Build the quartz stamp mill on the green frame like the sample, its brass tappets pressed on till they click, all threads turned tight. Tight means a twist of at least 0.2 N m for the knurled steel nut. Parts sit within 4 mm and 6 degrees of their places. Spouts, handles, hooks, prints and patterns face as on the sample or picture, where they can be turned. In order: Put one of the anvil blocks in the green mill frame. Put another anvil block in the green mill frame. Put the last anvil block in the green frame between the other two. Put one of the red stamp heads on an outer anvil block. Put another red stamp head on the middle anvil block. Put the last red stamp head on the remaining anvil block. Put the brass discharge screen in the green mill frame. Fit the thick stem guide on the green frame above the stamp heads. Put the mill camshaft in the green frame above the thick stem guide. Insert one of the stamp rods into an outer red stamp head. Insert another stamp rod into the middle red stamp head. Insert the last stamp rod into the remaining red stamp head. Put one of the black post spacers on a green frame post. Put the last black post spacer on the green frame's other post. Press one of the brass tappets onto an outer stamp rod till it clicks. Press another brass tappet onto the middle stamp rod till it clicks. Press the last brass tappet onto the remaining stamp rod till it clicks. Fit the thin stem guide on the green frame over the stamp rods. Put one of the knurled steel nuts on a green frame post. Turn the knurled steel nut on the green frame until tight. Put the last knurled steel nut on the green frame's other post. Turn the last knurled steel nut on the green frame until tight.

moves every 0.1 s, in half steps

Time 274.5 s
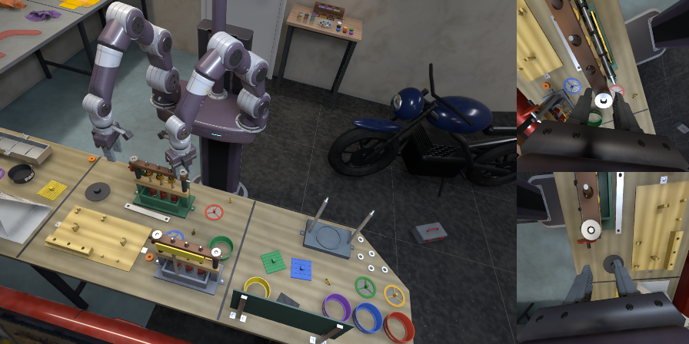C550 R395722443501600501485501401039e418614486 L458724430500600501569500573039e495617463

L504502501500394500500
L504502501500394502500
L502502500500394502500
L504502503500394500500
L504500503500410500461
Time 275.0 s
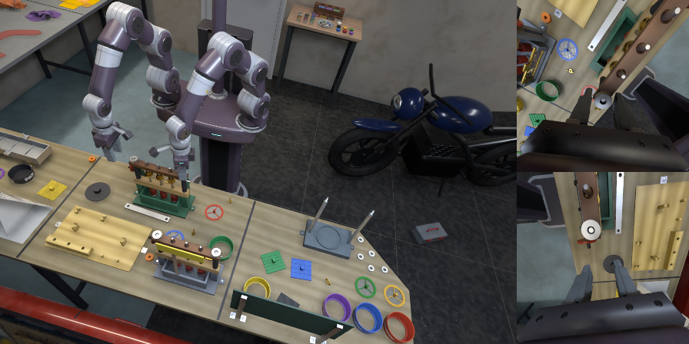C550 R395722443501600501485501401039e418614486 L458724430499600500474500596039e495617463

L504500501500484500500
L504502501500566500500
L504502501500602500500
L504502501500606500500
L504502499500608500500
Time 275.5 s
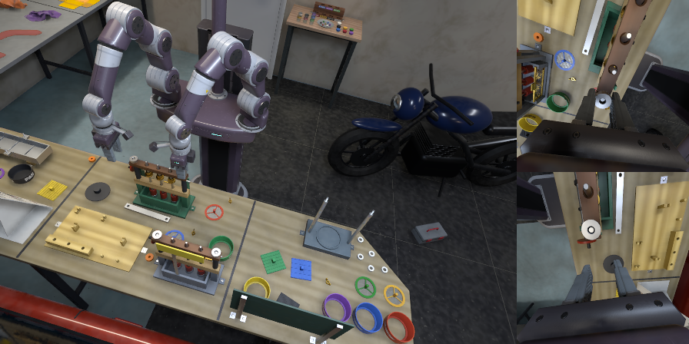C550 R395722443501600501485501401039e418614486 L458724430499600500521500598028e495617463

L504502499498606500500
L504502499498608500500
L502502498498608500500
L503502496498606500500
L503502496498606500500
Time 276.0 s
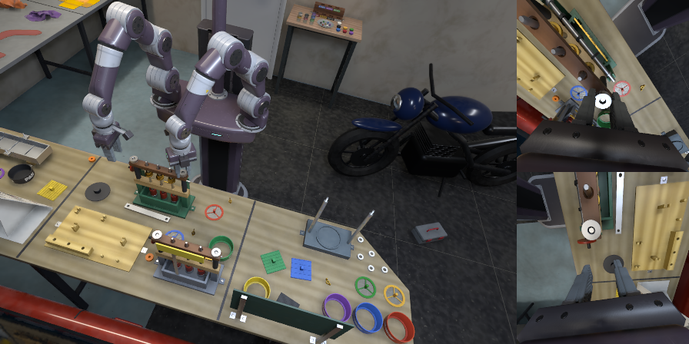C550 R395722443501600501485501401039e418614486 L458724430500600501594500533028e495617463

L503502496498606502500
L501502496498606502500
L501502496498606500500
L501502496498606500500
L501502496498606502500
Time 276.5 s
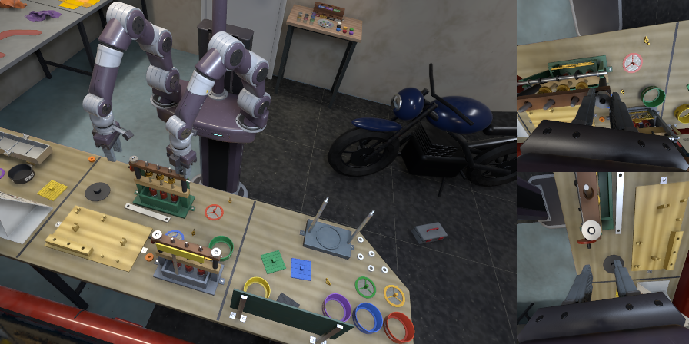C550 R395722443501600501485501401039e418614486 L459724430500600501578501438028e495617463

L501502496498610502500
L498502498498608502500
L498502498498606502500
L498502498498606502500
L498502498498606502500
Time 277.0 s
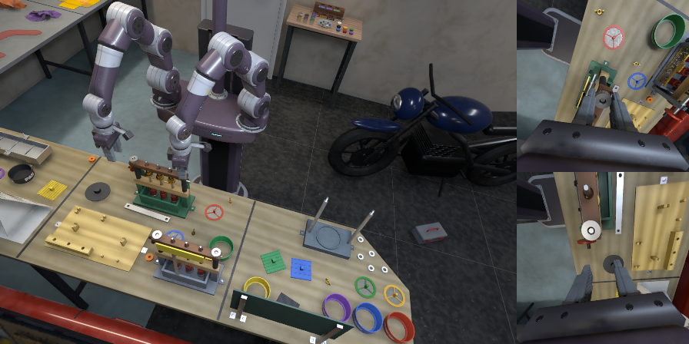C550 R395722443501600501485501401039e418614486 L459724430500600501487501401028e495617463

L498502500498608502500
L498502500498606502500
L498502500498606502500
L500502500498606502500
L500502500498608502500
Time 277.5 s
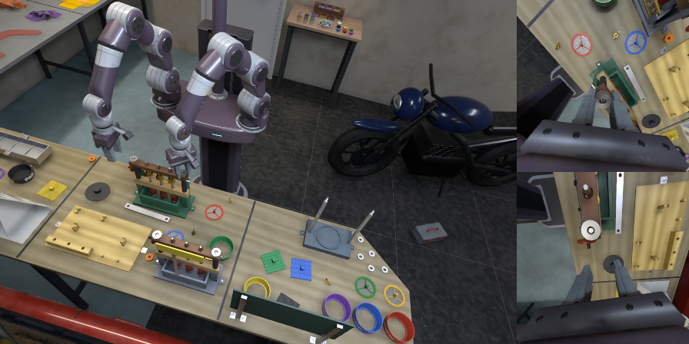C550 R395722443501600501485501401039e418614486 L458724430500600501409500460028e495617463

L500502502500608502500
L500502502500608502500
L500502502500598502500
L502502502500560502500
L502502502500520502500
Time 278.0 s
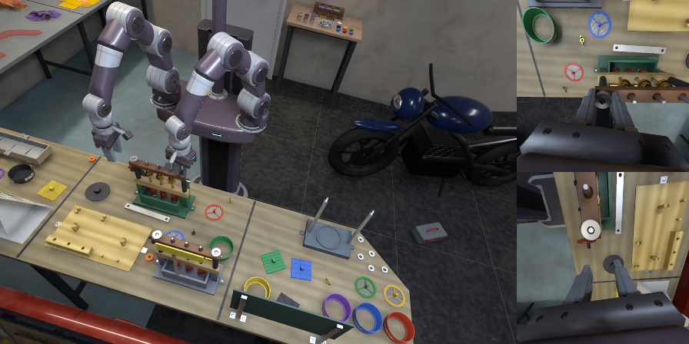C550 R395722443501600501485501401039e418614486 L458724430500600500410500544028e495617463

L502502502500504502500
hold
hold
L502502502502454502510
L502502502502408502500
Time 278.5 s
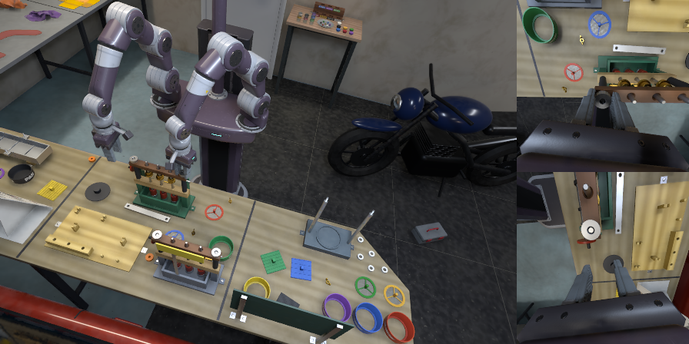C550 R395722443501600501485501401039e418614486 L458724430500600500406500533039e495617463

L502502500500394502500
L504502501500392500500
L504502501502392500500
L504502501502394500500
L504502501500394500500
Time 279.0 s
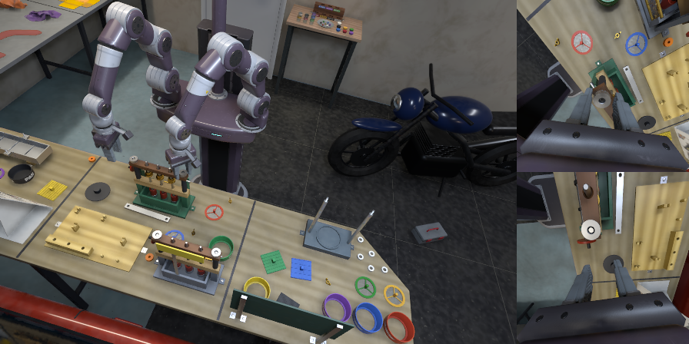C550 R395722443501600501485501401039e418614486 L458724430499600501422500437038e495617463

L502500500500394500500
L502500500500394500500
L504502501500394500500
L504502503502394502500
L504502503502394502500
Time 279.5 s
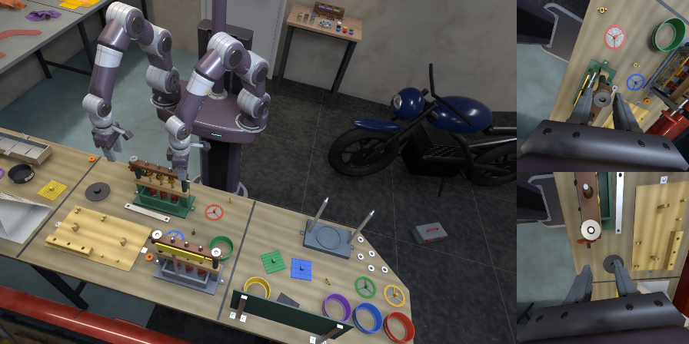C550 R395722443501600501485501401039e418614486 L458724430499600500513500401038e495617463

L504502501500392500500
L504502501500392500500
L504502501502396500500
L504502501502394500500
L502500500500392502500
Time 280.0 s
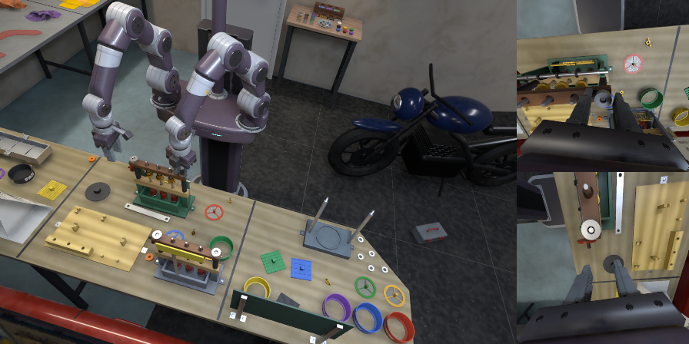C550 R395722443501600501485501401039e418614486 L458724430500600500592500460038e495617463

L502500500500394502500
L504502503502394500500
L504502503502394500500
L504502501500392500500
L504502501500394500500
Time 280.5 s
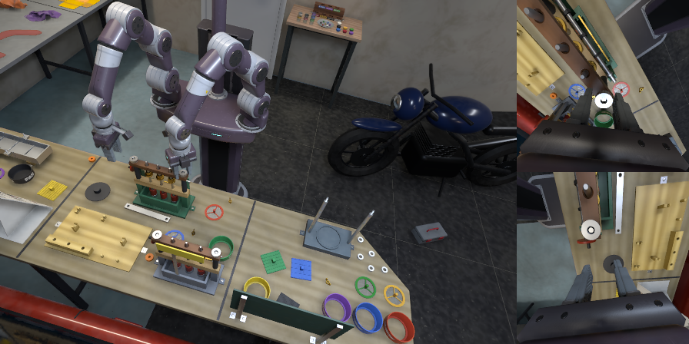C550 R395722443501600501485501401039e418614486 L458724430500600500582500557038e495617463

L504502501500394502500
L504500501500394502500
L504500501500394500500
L502502500502394500500
L502502502502394500500
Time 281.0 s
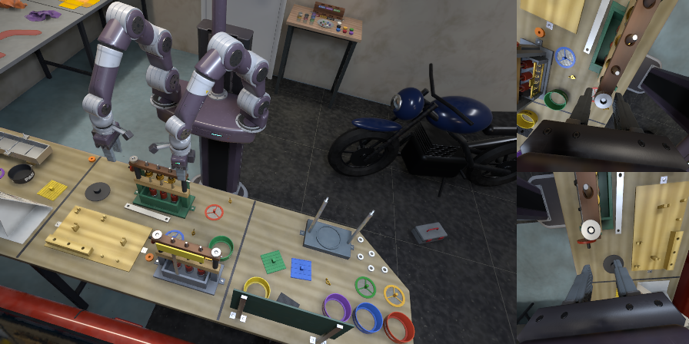C550 R395722443501600501485501401039e418614486 L458724430499600500494500600038e495617463

L504502503500408500462
L504502501498482500500
L504502501500562500500
L504502501500598500500
L504502501498604502500
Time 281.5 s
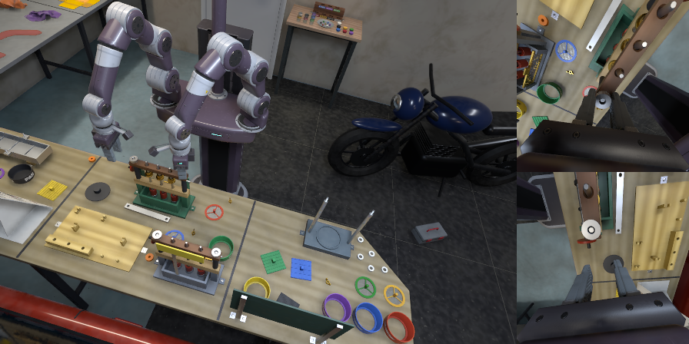C550 R395722443501600501485501401039e418614486 L458724430500600500499500600028e495617463

L504502499500604502500
L504502499500604500500
L502502498498604500500
L502502498498602500500
L502502498498602500500
